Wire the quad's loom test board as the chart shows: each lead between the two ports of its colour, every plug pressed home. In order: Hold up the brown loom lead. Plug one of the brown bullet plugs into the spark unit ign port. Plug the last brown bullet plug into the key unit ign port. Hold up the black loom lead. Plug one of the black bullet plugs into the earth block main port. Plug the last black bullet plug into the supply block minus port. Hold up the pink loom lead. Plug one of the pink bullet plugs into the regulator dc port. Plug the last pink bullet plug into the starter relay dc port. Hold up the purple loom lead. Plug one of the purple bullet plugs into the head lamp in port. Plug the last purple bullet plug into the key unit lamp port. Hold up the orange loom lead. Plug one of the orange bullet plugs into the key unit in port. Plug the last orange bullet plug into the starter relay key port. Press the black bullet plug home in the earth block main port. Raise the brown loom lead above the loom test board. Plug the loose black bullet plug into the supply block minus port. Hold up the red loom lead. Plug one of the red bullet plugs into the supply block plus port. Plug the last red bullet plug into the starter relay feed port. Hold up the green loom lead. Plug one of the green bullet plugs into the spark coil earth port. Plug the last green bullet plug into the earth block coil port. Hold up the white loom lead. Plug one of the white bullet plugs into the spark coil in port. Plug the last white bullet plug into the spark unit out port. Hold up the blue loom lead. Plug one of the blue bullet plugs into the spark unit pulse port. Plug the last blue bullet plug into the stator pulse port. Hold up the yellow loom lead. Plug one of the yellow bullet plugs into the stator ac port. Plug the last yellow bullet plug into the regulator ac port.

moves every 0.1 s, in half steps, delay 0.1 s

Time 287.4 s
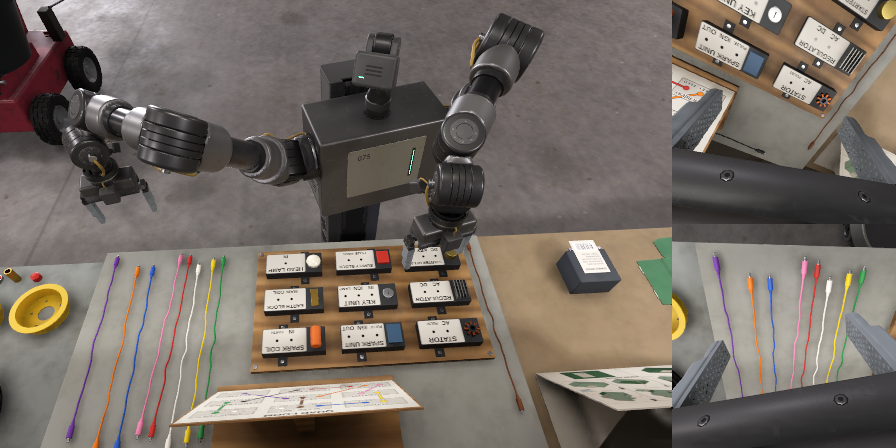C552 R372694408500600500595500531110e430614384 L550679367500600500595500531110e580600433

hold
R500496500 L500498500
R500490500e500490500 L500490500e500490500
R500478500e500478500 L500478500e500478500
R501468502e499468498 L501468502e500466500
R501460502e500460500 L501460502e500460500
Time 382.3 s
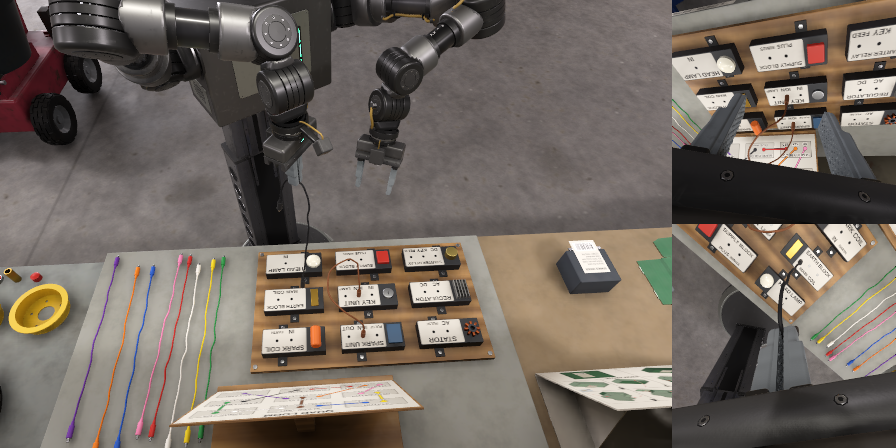C552 R478650395500600500449500414002e417565389 L522691427488594468594500465069e578602478

B500500482
B500500482
B500500483
B500500483
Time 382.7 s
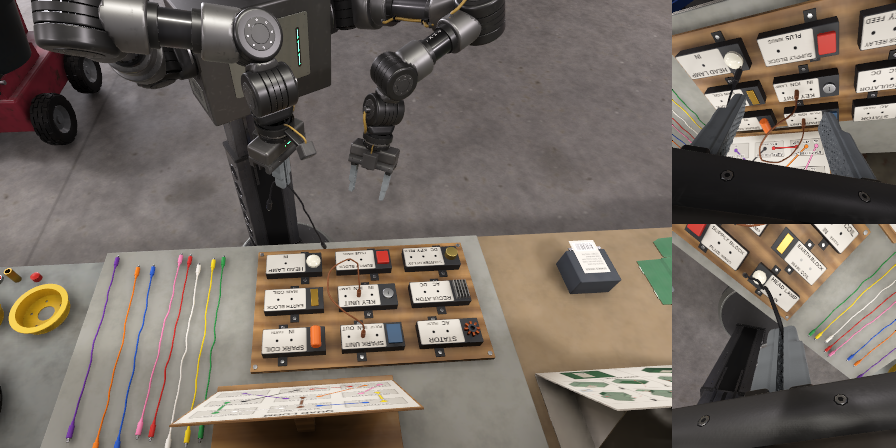C552 R471651393500600500445500417002e410565391 L518691422486594469592500460069e576602471

B500500483
B500500484
B500500485
B500500487
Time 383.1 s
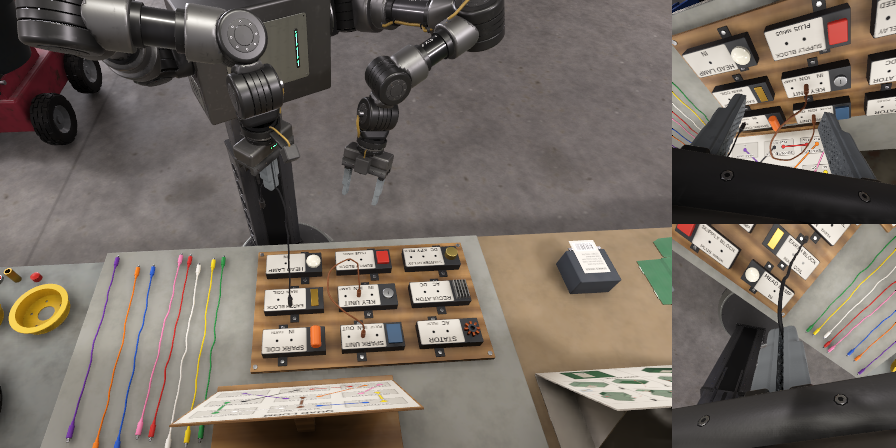C552 R466651392500600500441500419002e405565392 L513691419485594470590500456069e574602465

B500500488
B500500489
B500500490
B500500492
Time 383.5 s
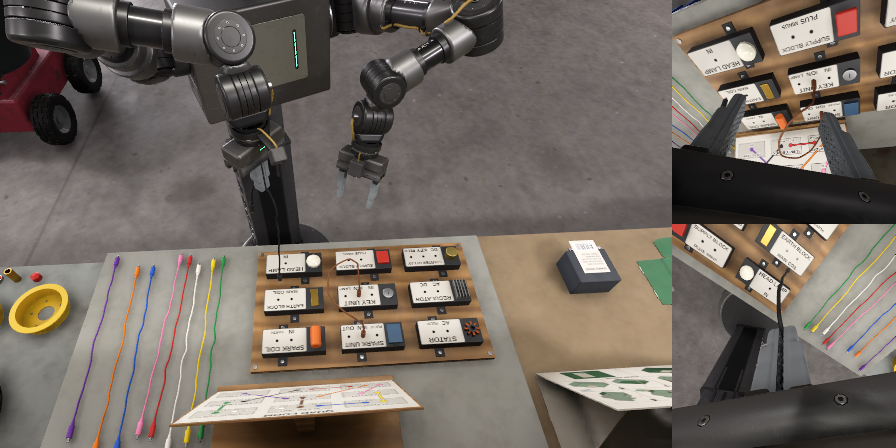C552 R462651391500600500438500421002e400565394 L510691417484594470588500453069e573602461

B500500494
B500500496
hold
hold
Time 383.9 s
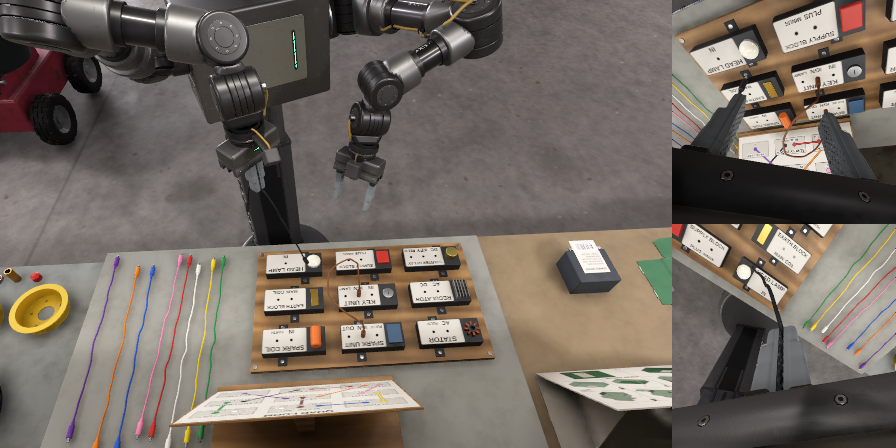C552 R460651391500600500437500422002e399565394 L509691416484594470588500452069e572602459

B500500499
hold
B500500498
hold
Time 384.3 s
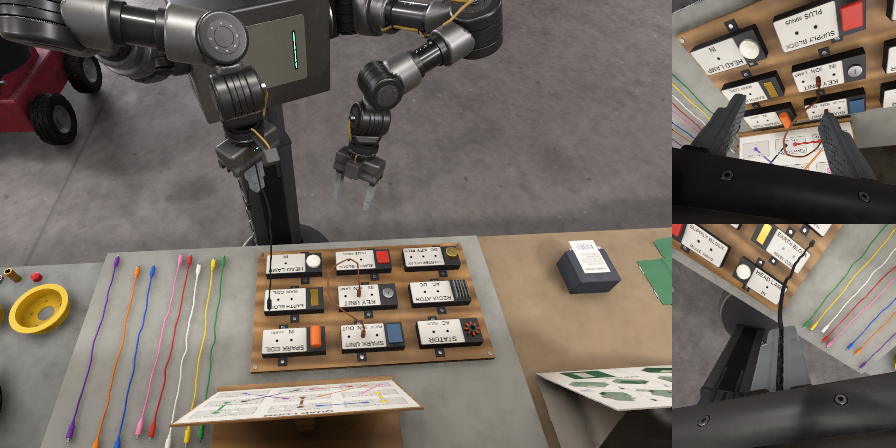C552 R460651391500600500437500422002e399565394 L509691416484594470588500452069e572602459

B500500497
B500500496
B500500495
B500500496
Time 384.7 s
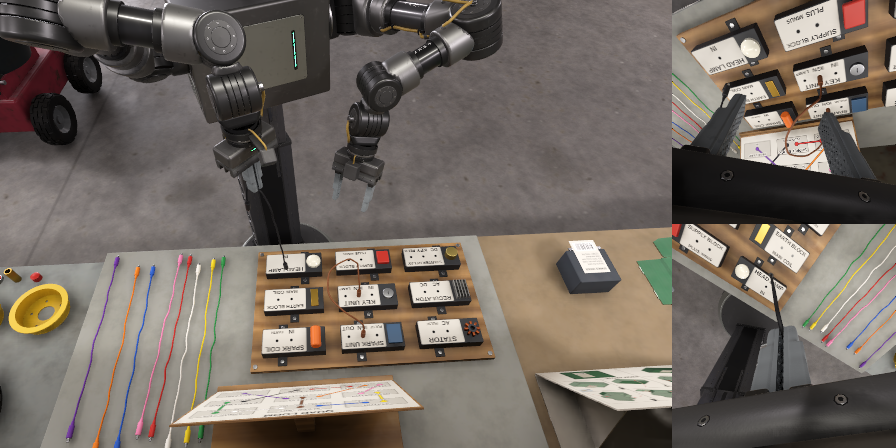C552 R458650391500600500436500423002e397565395 L508691415483594471587500451069e571602457

B500500495
B500500494
B500500494
B500500494
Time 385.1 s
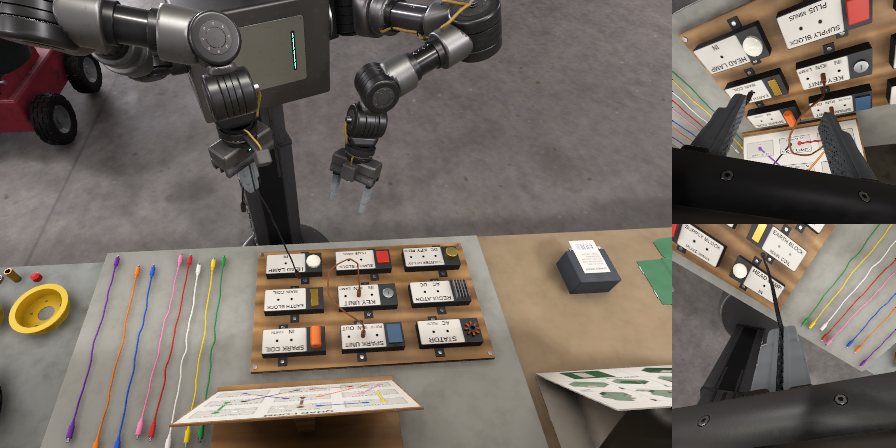C552 R457651391500600500435500424002e396565396 L506691414483594471586500449069e570602455

B500500493
B500500492
B500500492
B500500492
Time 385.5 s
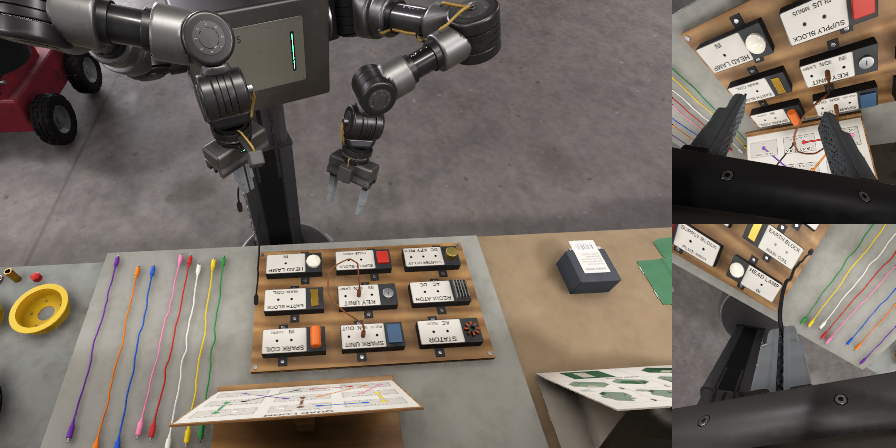C552 R454651390500600500433500426002e393565397 L504691413482594471585500448069e569602452

B500500492
B500500491
B500500491
B500500491
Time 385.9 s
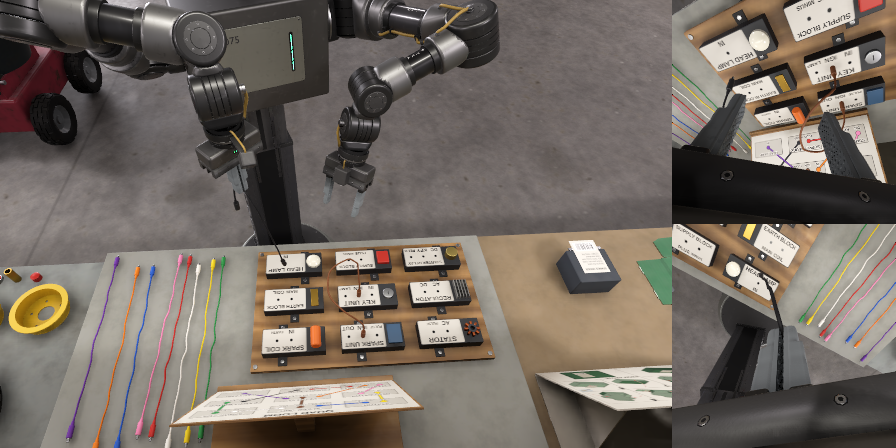C552 R451650390500600500431500427002e390565398 L502691411481594472584500445069e568602449

B500500491
B500500491
B500500491
B500500490
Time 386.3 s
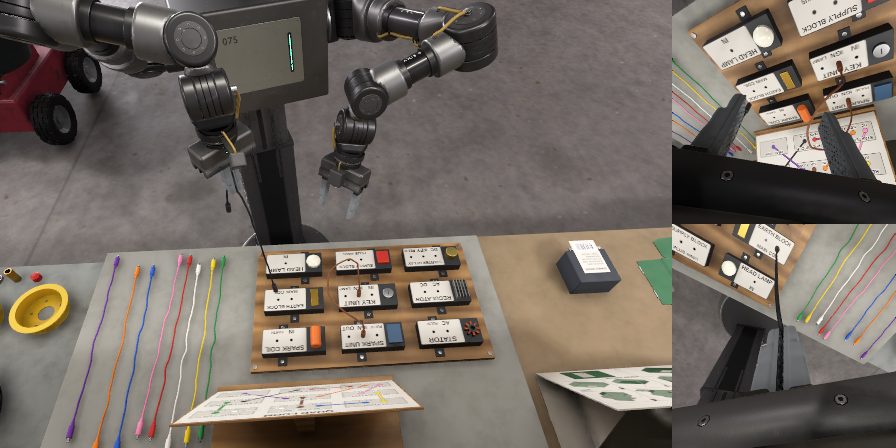C552 R448651390500600500430500429002e387565399 L499691410481594472582500443069e566602446

B500500490
B500500491
B500500491
B500500491
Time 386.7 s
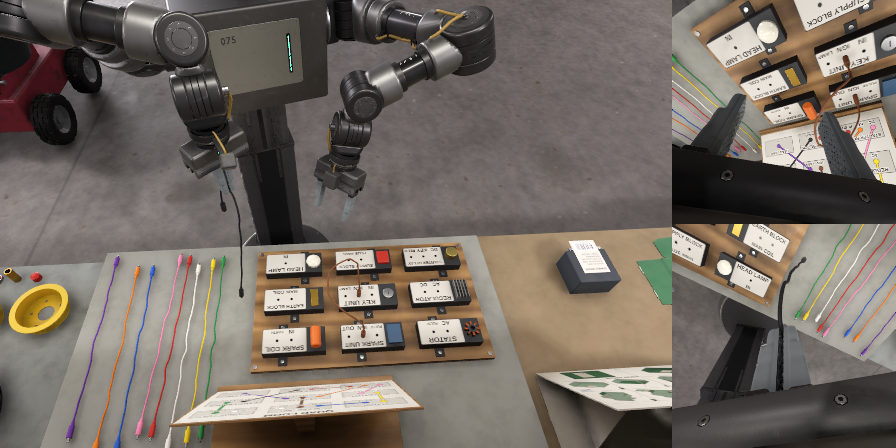C552 R444651390500600500428500431002e384565401 L496691408480594473581500441069e564602443

B500500491
B500500492
B500500492
B500500492
